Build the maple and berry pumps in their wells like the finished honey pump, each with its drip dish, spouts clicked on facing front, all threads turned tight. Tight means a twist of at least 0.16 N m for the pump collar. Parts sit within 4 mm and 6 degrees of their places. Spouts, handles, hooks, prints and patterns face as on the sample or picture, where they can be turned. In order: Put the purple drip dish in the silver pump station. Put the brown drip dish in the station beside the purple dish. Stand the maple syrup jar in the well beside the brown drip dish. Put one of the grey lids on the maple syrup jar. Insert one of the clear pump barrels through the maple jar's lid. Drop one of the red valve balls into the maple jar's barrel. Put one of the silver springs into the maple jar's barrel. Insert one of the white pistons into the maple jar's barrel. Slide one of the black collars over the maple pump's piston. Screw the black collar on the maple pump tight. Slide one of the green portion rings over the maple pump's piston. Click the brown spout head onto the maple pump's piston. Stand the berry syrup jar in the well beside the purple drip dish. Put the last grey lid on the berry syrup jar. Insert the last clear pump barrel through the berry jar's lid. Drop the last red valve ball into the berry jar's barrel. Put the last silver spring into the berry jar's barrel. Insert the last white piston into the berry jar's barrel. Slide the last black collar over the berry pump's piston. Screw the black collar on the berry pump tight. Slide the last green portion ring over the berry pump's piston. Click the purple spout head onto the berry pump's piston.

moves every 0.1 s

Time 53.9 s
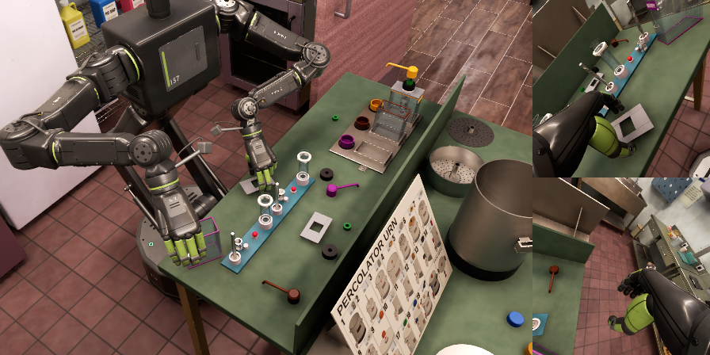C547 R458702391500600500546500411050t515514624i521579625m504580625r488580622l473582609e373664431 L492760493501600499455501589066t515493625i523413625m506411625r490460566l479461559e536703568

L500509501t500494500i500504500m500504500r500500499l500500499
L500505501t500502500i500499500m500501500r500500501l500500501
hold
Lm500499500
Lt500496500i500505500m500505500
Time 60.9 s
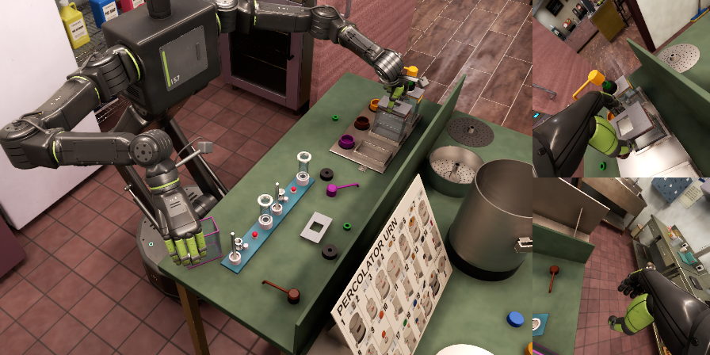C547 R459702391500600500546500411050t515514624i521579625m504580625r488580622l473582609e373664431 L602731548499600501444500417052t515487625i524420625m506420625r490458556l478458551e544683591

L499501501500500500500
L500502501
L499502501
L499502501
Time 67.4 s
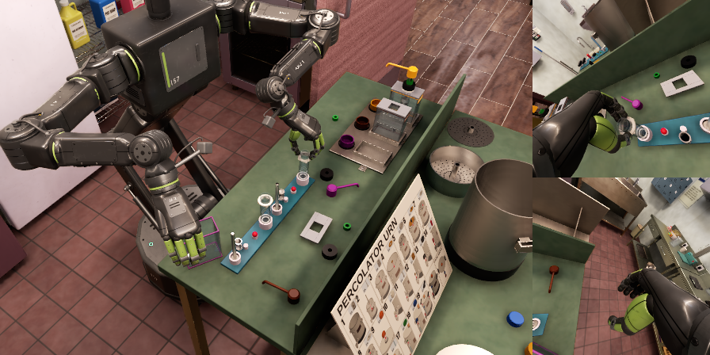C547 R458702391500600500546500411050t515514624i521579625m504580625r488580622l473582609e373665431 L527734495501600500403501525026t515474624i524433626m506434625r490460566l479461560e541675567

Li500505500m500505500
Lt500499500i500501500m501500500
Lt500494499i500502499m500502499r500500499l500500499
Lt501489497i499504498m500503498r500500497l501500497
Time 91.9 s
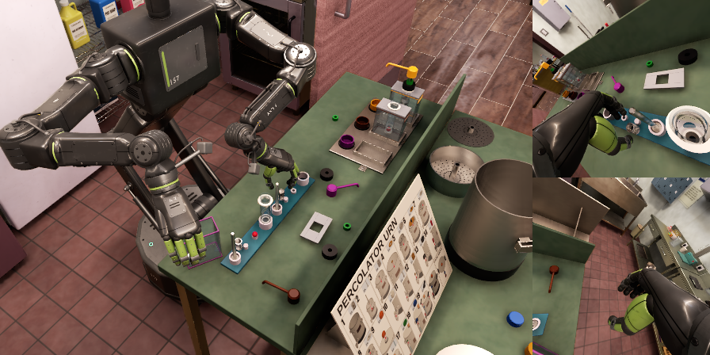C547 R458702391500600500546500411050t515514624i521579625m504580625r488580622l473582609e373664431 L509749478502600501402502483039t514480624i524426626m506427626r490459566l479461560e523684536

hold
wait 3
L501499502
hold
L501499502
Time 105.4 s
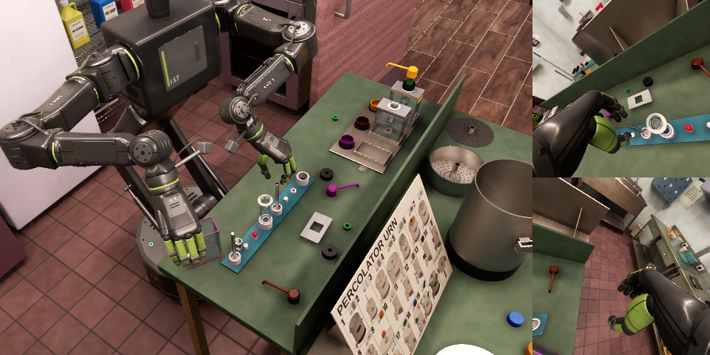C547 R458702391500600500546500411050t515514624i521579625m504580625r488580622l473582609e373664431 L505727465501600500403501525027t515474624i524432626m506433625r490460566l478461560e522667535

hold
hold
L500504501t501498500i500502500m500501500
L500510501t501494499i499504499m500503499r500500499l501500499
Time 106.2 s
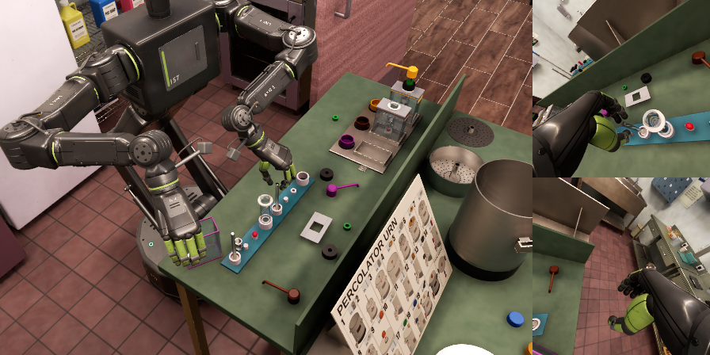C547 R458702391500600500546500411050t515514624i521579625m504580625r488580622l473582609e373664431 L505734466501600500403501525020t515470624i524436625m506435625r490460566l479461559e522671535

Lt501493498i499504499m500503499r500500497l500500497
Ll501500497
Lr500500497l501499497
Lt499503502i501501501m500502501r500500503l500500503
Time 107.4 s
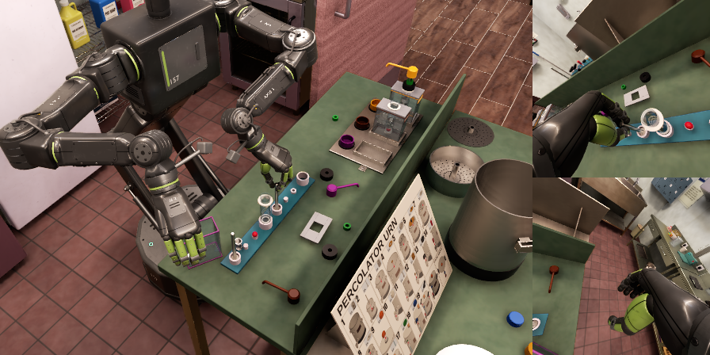C547 R458702391500600500546500411050t515514624i521579625m504580625r488580622l473582609e373664431 L505736465501600500403501525003t515463625i524446626m506446626r490460566l479461560e522672534

Lt500495498i499502498m500501498r500500499l500500499
Lt501490497i499503498m500503498r500500497l501500497
Lt501489496i499503498m500504498
Li499504499r500500497l501499497
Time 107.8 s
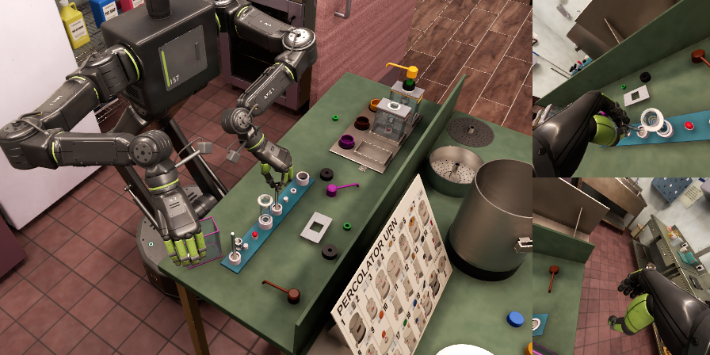C547 R458702391500600500546500411050t515514624i521579625m504580625r488580622l473582609e373664431 L505736465501600500403501525001t515461624i524446625m506446625r490460564l479461558e522672534

Li498505498m500505497r500500497l501500497
Lt501492498m499505498r500500497
Lr500500497l500500498
hold
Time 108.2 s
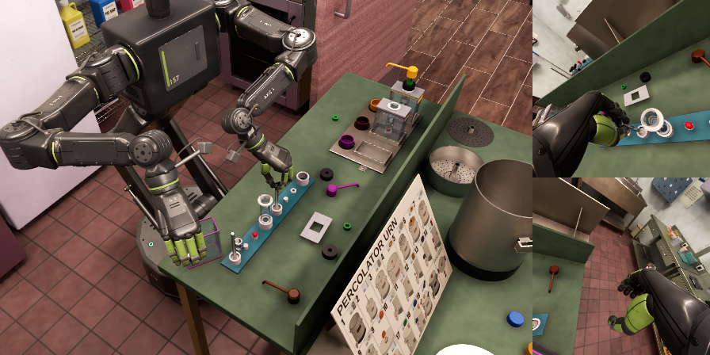C547 R458702391500600500546500411050t515514624i521579625m504580625r488580622l473582609e373664431 L505736465501600500403501525000t515462624i523446625m506447625r490460561l479461555e522672534

L500496501t501491497m500504498r500499497l500500498
L500489501
L503478503r500499498l500499498
L506466507e505480507
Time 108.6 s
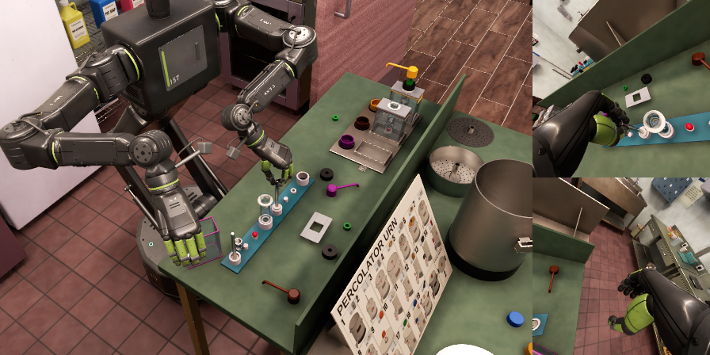C547 R458702391500600500546500411050t515514624i521579625m504580625r488580622l473582609e373664431 L505733465501600500403501525000t515461624i523446625m506447625r490459558l479461553e523670535

L515462515499499501500r499499498e511477515
L527467524e520479528
L536475531500498500500r499499499l500499499
L539481535
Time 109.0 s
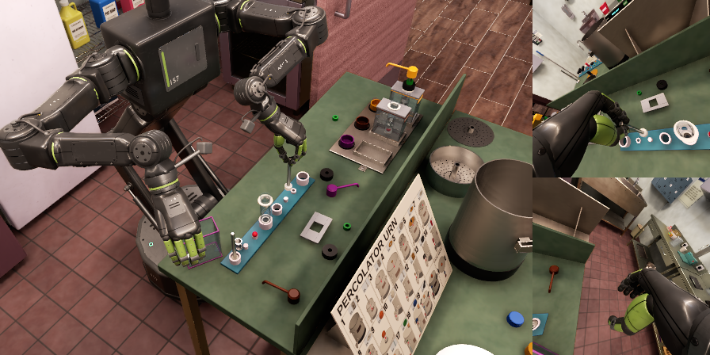C547 R458702391500600500546500411050t515514624i521579625m504580625r488580622l473582609e373664431 L516717475501600499403501524000t515461624i523446625m506447625r490458556l478459551e531661547

L540486536500498500500
L540487535500498500500
L541488536501498500500e516495543
L541488536501498500500e513495544
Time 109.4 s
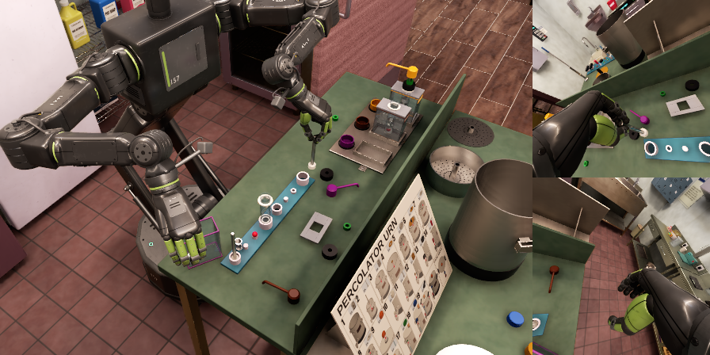C547 R459702391500600500546500411050t515514624i521579625m504580625r488580622l473582609e373664431 L534712490501600500402501521000t515461624i523446625m506447625r490458556l478459551e540659566

L541488536500497500500e510497543
L540488536500497500500e508499544
L541488536e505500542
L541488536500498500500e502500540
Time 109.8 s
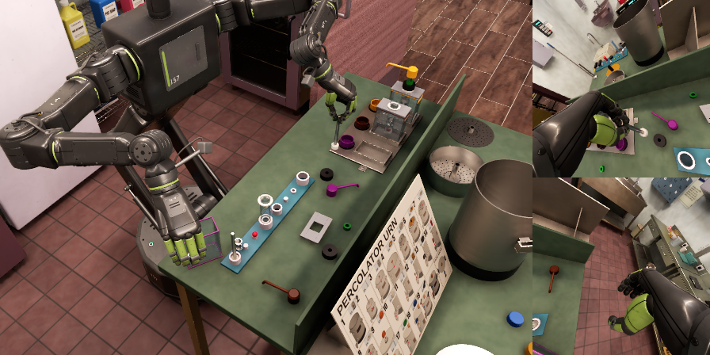C547 R458702391500600500546500411050t515514624i521579625m504580625r488580622l473582609e373664431 L551707505501600500402501518000t515461624i523446625m506447625r490458556l478459551e543658586

L541488536500497500500
L540487536
L540488536500498499500
L541488536500498499500
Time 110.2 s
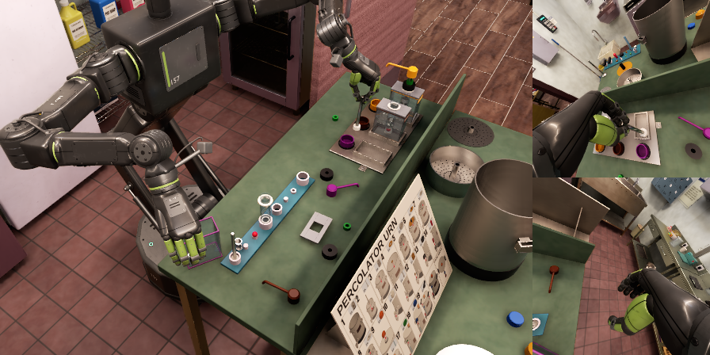C547 R458702391500600500546500411050t515514624i521579625m504580625r488580622l473582609e373664431 L567703519501600500401501515000t515461624i523446625m506447625r490458556l478459551e543659602

L541488536500498500500e495501527
L541488536500497500500e495500522
L540488535e495501519
L539490534500498499500e496502515
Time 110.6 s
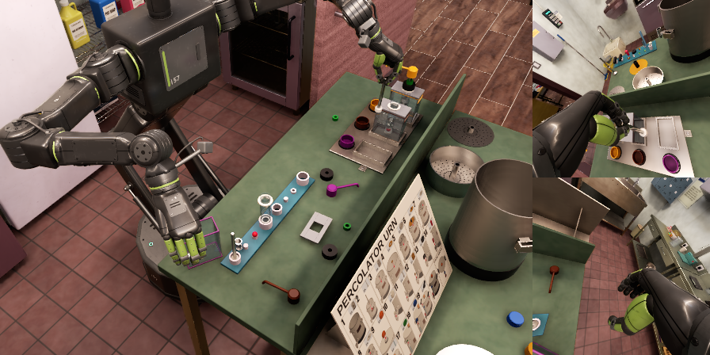C547 R459702391500600500546500411050t515514624i521579625m504580625r488580622l473582609e373664431 L587697536500600500401500511000t515461624i523446625m506447625r490458556l478459551e540660613

L534493531500498499500
L528498526
L520502518500499499500
L511505510
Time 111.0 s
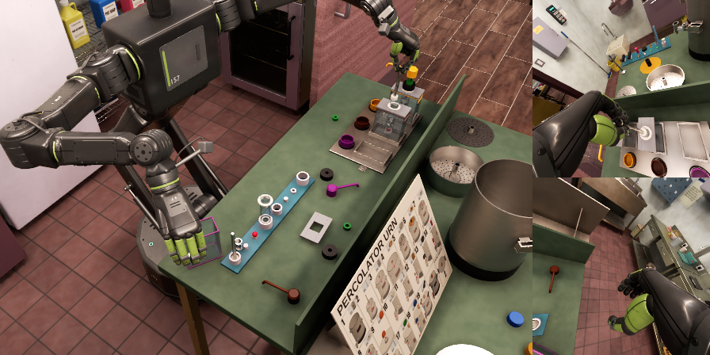C547 R459702392500600500546500411050t515514624i521579625m504580625r488580622l473582609e373664431 L599696547500600500400500509000t515461624i523446625m506447625r490458556l478459551e539662617

L504505504
hold
hold
L498499501
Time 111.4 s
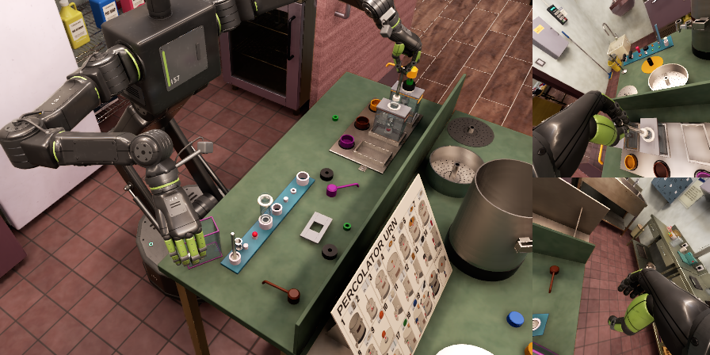C547 R459702391500600500546500411050t515514624i521579625m504580625r488580622l473582609e373664431 L601698548501600500400501509000t515461624i523446625m506447625r490458556l478459551e539662618

Lt500492497i500505499r500499499l500499500
hold
hold
hold
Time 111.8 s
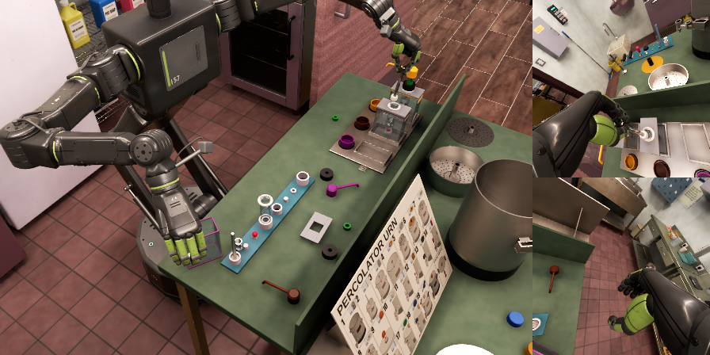C547 R459702392500600500546500411050t515514624i521579625m504580625r488580622l473582609e373664431 L601698549501600500400501509000t515461624i524447626m506446625r490457556l478458551e539663618

Lt500495499i498503499m500503499
Lr500500501l501501501
hold
hold
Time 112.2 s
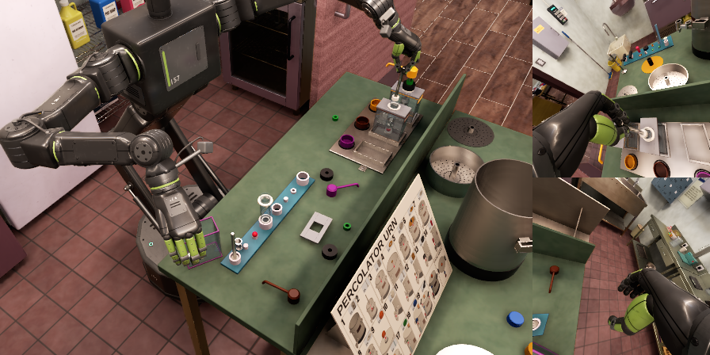C547 R459702392500600500546500411050t515514624i521579625m504580625r488580622l473582609e373664431 L601698548501600500400501509000t515462624i524446626m506446625r490457556l478458551e539663618

hold
hold
L499499500
hold
L499498500
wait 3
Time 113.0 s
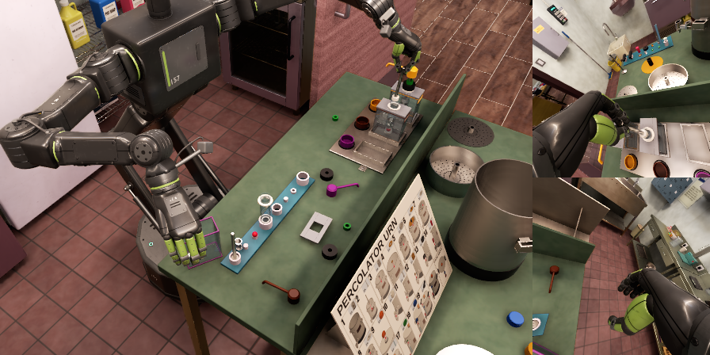C547 R459702392500600500546500411050t515514624i521579625m504580625r488580622l473582609e373664431 L601698548501600500400501509000t515462624i523446626m506446625r490457557l478459552e539662618

L499501501
L499502501499501500500
L499502501499502499500
L499502501499502499500
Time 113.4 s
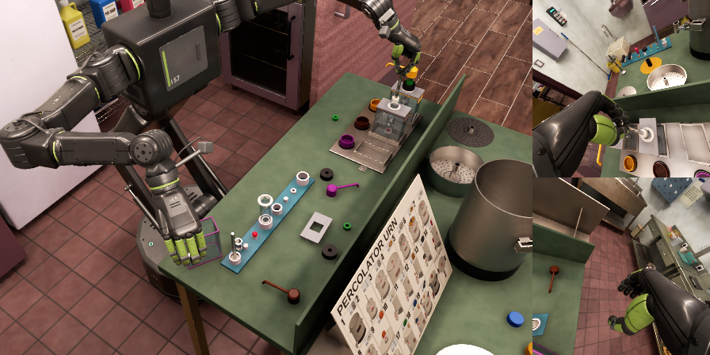C547 R459702392500600500546500411050t515514624i521579625m504580625r488580622l473582609e373664431 L601699548502600499401502511000t515462624i523446626m506446625r490457557l478459552e539663618

hold
L499501500
L499501500499500499500
hold
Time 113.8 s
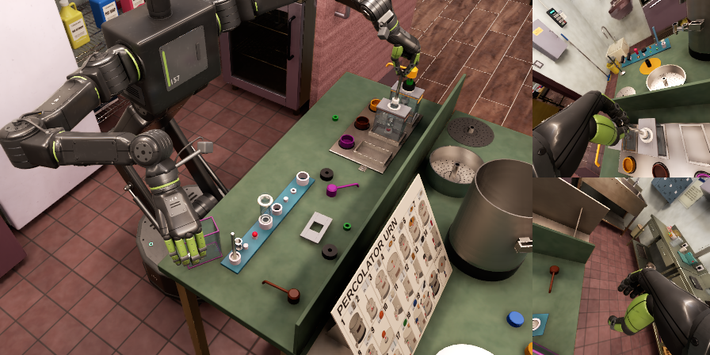C547 R459702391500600500546500411050t515514624i521579625m504580625r488580622l473582609e373664431 L601700548503600498401503511000t515462624i523446626m506446625r490457557l478459552e539664619

L499501501
L499503501
L499504501
L499503501
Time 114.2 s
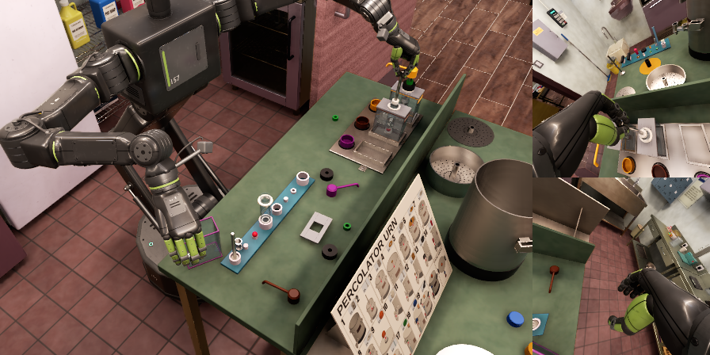C547 R459702392500600500546500411050t515514624i521579625m504580625r488580622l473582609e373664431 L601701548503600498401503511000t515462624i523446626m506446625r490457557l478459552e538664620

L499502501
Lt501493497i499504498
L499499501t501491497i499505498m500504498
Ll500500499
Lr500500499
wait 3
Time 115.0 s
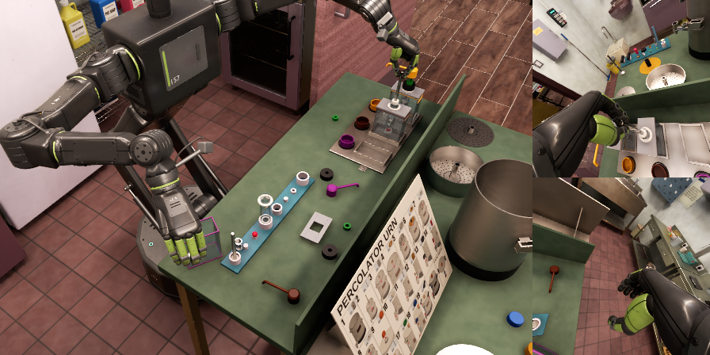C547 R459702392500600500546500411050t515514624i521579625m504580625r488580622l473582609e373664431 L601702548503600498401503511000t515461624i524446626m506446625r490457556l478459551e538664620

L500504501
L500510501500501500500
L499517501
L499522501500501501500
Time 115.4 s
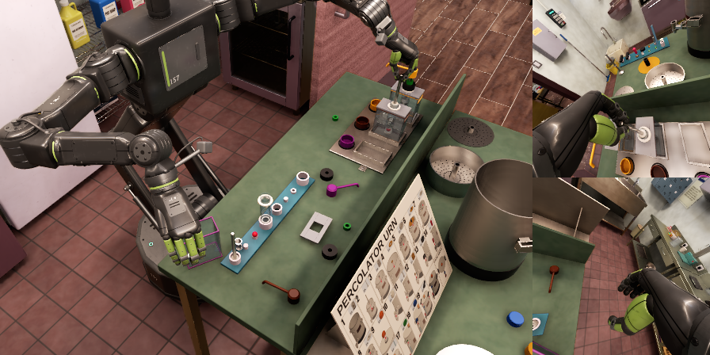C547 R458702391500600500546500411050t515514624i521579625m504580625r488580622l473582609e373664431 L601706548503600498401503512000t516461624i524446625m506447625r490457556l478459551e538666620

L499525501501501501500
L499525501501501500500
L499522501500501500500
L499517502
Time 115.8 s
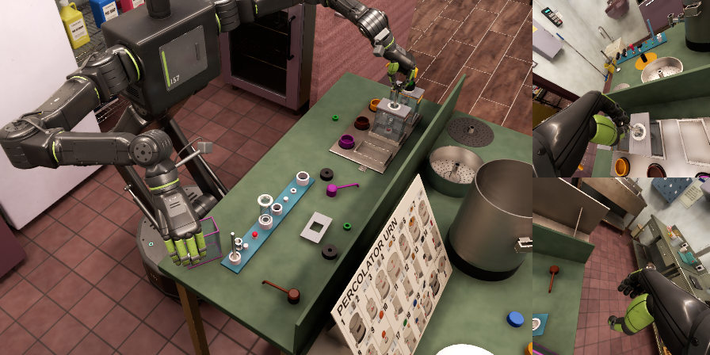C547 R459702391500600500546500411050t515514624i521579625m504580625r488580622l473582609e373664431 L601714548503600498401503513000t516461624i524446625m506447625r490457556l478459551e539668621

L499513502
L499511501
L499510501
L499509501
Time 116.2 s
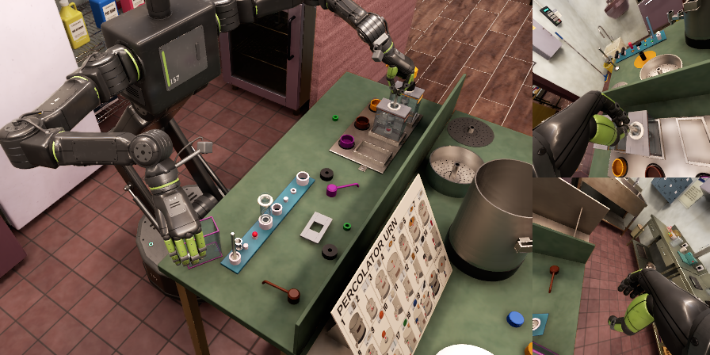C547 R459702391500600500546500411050t515514624i521579625m504580625r488580622l473582609e373664431 L601718548503600498401503513000t516461624i524446625m506447625r490457556l478459551e538670621

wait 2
L499501501t501490497i499506498m500505498
L499500501t501487495i498507497m500506497l500500501
Lt500493497i499502498m500501498r500501502
L499500501t499504500i500494500m500493500r500501504l501501505
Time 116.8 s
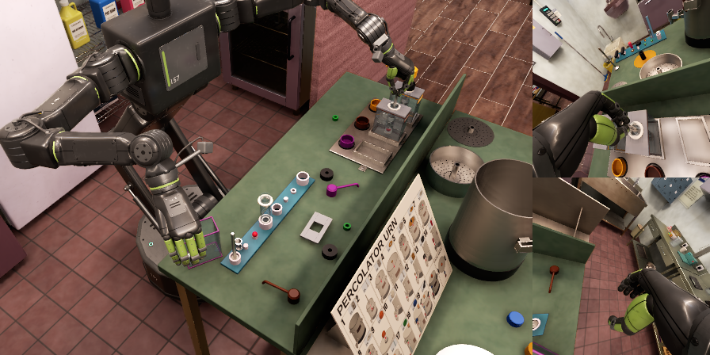C547 R459702391500600500546500411050t515514624i521579625m504580625r488580622l473582609e373664431 L601718548503600498401503513000t516461624i524446625m506447625r490458556l478459551e538670621

Lt499512500i500488500m500487500r500502508l502503505
L500499501500501500500t499513501i500488500m500487501r500501505l501502506
Li500491500
L499498500500500500500i500497500m500497500r500500502l500499503
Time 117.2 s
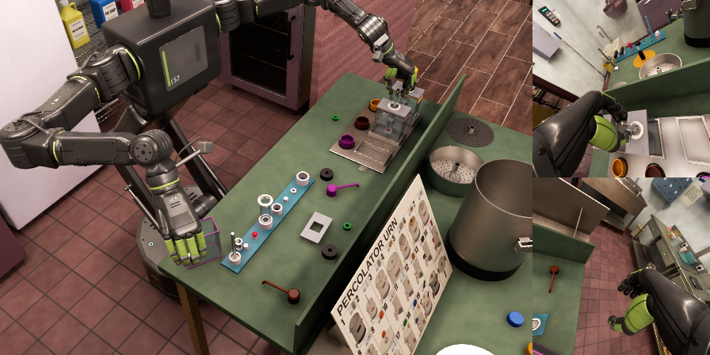C547 R459702392500600500546500411050t515514624i521579625m504580625r488580622l473582609e373664431 L602719548503600498401503514024t515472624i524434625m506433625r490459563l479461558e538670621

Lt500501500r500500502l500500502
L499497500m500501500r500500502
L499492501r500500502
L498485500
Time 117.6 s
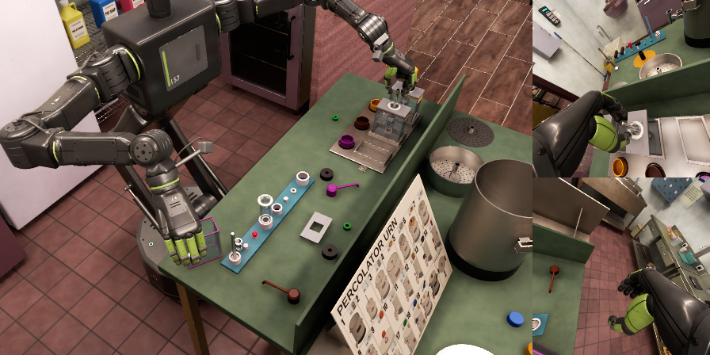C547 R459702392500600500546500411050t515514624i521579625m504580625r488580622l473582609e373664431 L601717548503600498401503514025t515473624i524433625m506433625r490460565l478461560e538670621

L493476495
L486473488500499500500t500506500i500493500m500493500e502487492
L474490479500498500500t500516500i500484500m500483500e504492488
L464512472501497500500i500485500e506500484
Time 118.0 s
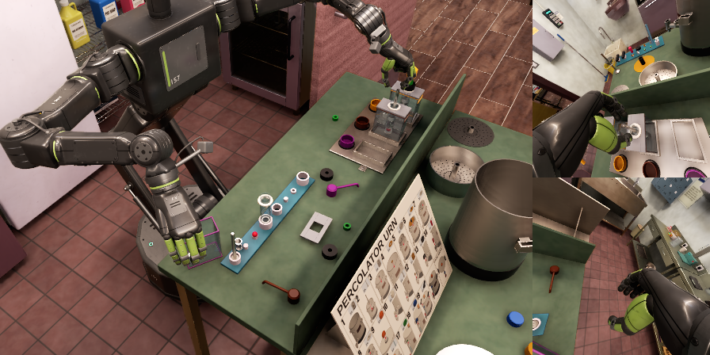C547 R459702392500600500546500411050t515514624i521579625m504580625r488580622l473582609e373664431 L597709545503600498401503513032t515476624i524430625m506430625r490460566l478461560e539666619

L462526471501497501500e507504481
L464531472500498501500e507505479
L464532472500498501500
L464531472500498501500
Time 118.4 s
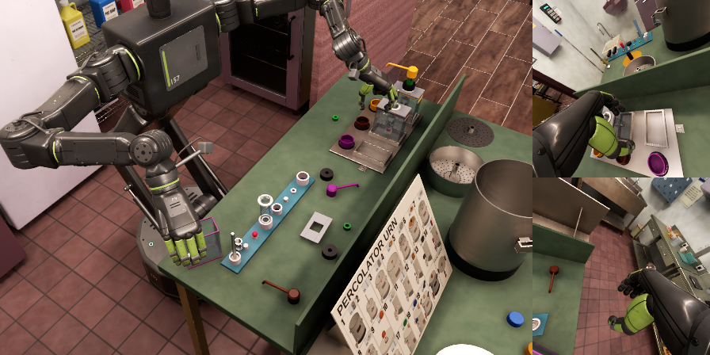C547 R459702391500600500546500411050t515514624i521579625m504580625r488580622l473582609e373664431 L580723530502600499400502509058t515489624i524417625m506416625r490460566l478461560e542668609

L464531472500498500500
L464531473500497500500
L464531473e504512463
L465531472500498501500e502511461
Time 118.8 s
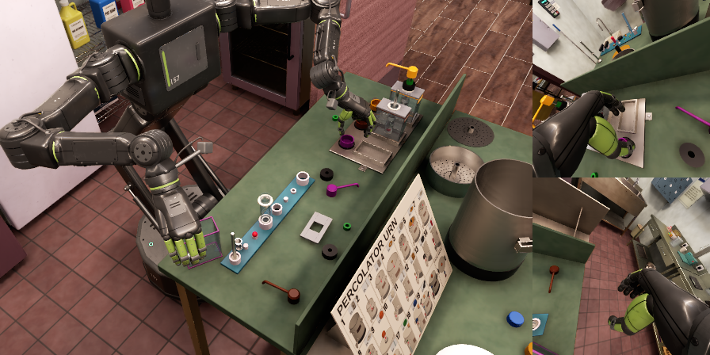C547 R459702391500600500546500411050t515514624i521579625m504580625r488580622l473582609e373664431 L566735519502600499400502505058t515489624i524417625m506416625r490460566l478461560e545674595

L465531473501498501500
L467529475501497500500
L472524478
L477520483500499500500
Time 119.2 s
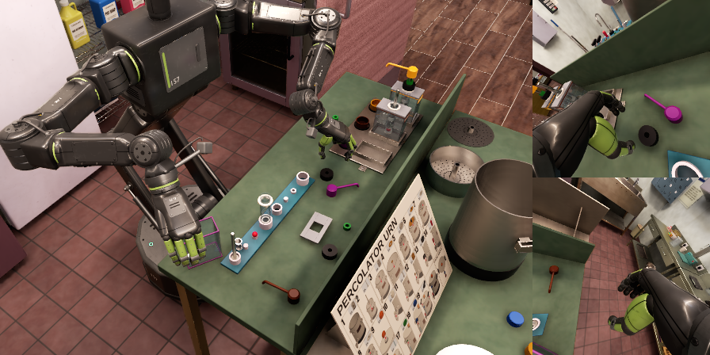C547 R458702391500600500546500411050t515514624i521579625m504580625r488580622l473582609e373665431 L550750506502600500400502502058t515489624i524417625m506416625r490460566l478461560e544681578

L485513489500499501500
L491507494
L496502498
hold
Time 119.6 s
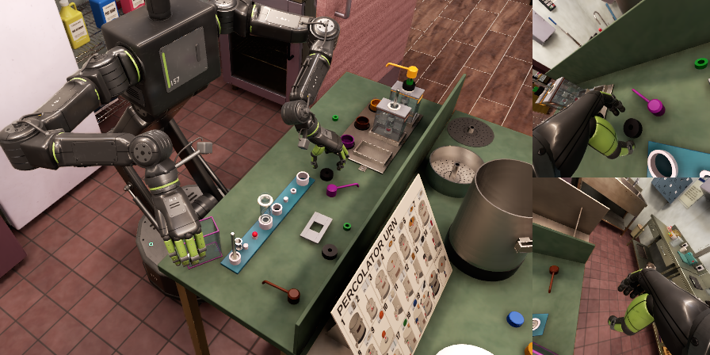C547 R458702391500600500546500411050t515514624i521579625m504580625r488580622l473582609e373665431 L546754502501600501400501501058t515489624i524417625m506416625r490460566l478461560e542684573

hold
hold
hold
L501499502
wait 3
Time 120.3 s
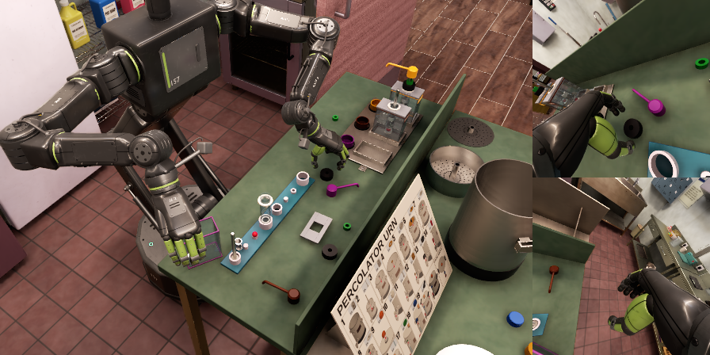C547 R458702391500600500546500411050t515514624i521579625m504580625r488580622l473582609e373665431 L546754502501600501400501501058t515489624i524417625m506416625r490460566l478461560e542684573

L500506501t500496500i500502500m500501500
L501512501499499499500t501490500i500505500m500504500r500500498l501499499e498504496
L500514501t500496500i500502500m500501500r500501500l501500500
L500513501t501490499i499505500m500505499r500500498l500500498
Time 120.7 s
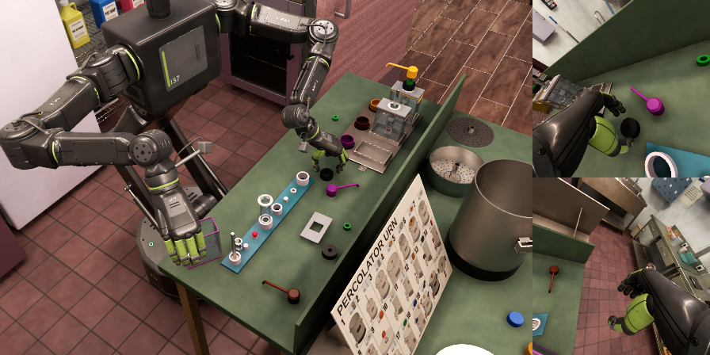C547 R459702391500600500546500411050t515514624i521579625m504580625r488580622l473582609e373664431 L546758502502600500400502500048t515483624i524421625m506419625r490460565l479461559e542686572

L500513502t500503500i500501500m500502500r500500501l500500501
L500509501i500500501
L499505501i500498500l500500501
Li500499500
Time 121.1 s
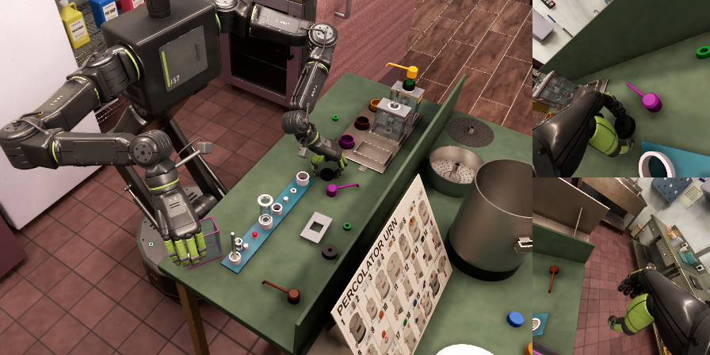C547 R458702391500600500546500411050t515514624i521579625m504580625r488580622l473582609e373664431 L546763502501600500400501500049t515485624i524421626m506421625r490460566l479461560e541688571

hold
Lt500495500i500505500m500505500
hold
Lt500495500i500505500m500505500
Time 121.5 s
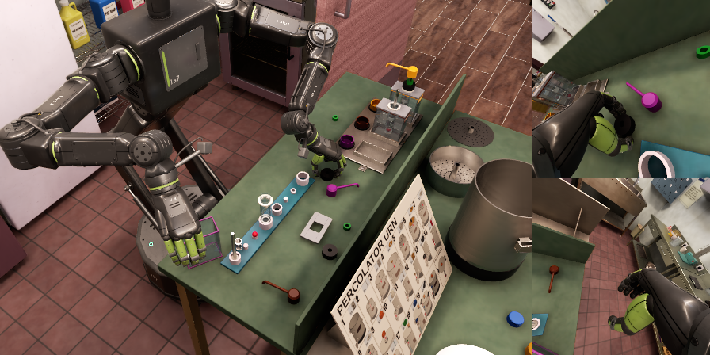C547 R458702391500600500546500411050t515514624i521579625m504580625r488580622l473582609e373664431 L546763502501600500400501500042t515482624i523425625m506425625r490460566l478461560e541688571

Lt500496500i500505500m500505500
Lt500496500i500505500m500505500
Li500505500m500505500
Lt499500500i500501500m501500500
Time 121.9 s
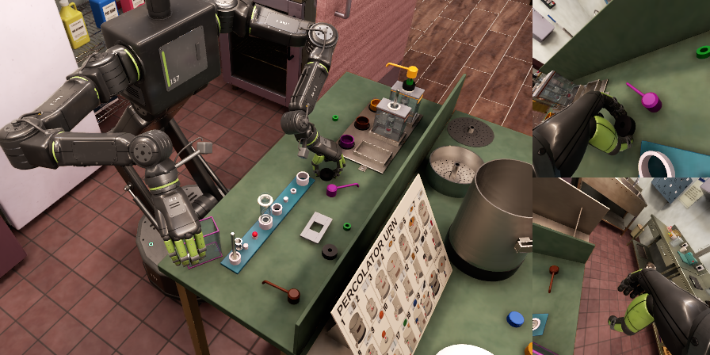C547 R458702391500600500546500411050t515514624i521579625m504580625r488580622l473582609e373664431 L546763502502600500400502500036t515480625i524429626m506429625r490460566l478461560e541688571

Lt500492499i500503499m500502499r500500499l501500499
Lt501484497i499507498m500506498r500500497l501500497
Lt502479495i499510498m499509497
Li499510498r500500497l501500497
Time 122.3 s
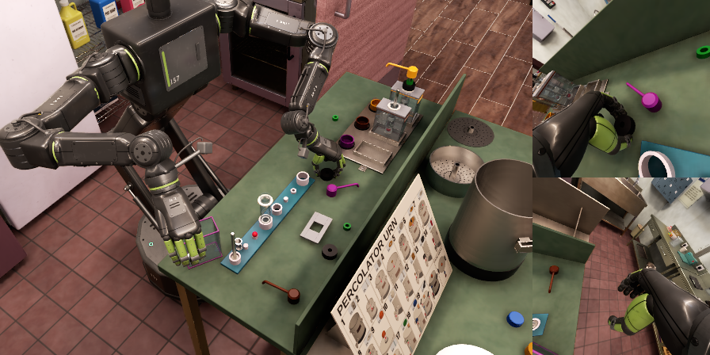C547 R458702391500600500546500411050t515514624i521579625m504580625r488580622l473582609e373664431 L546763502502600500400502500034t515478624i524429625m506429625r490460564l479461557e541688571

Lt502480495i499511498m499510497r500500497l501500497
hold
Li498512497m500510497r500500497l500500498
Lr500500497l500500498
L500498501
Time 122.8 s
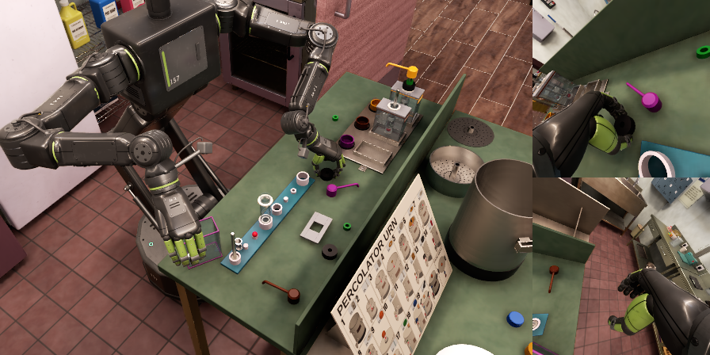C547 R458702391500600500546500411050t515514624i521579625m504580625r488580622l473582609e373664431 L546763502502600500400502500033t515478624i524430625m506430625r490460559l479461554e541688571

L500493501r500499498l500499498
L501486502
L505476505500497500500
L510467509500494500500r499499499l500499499e504483507
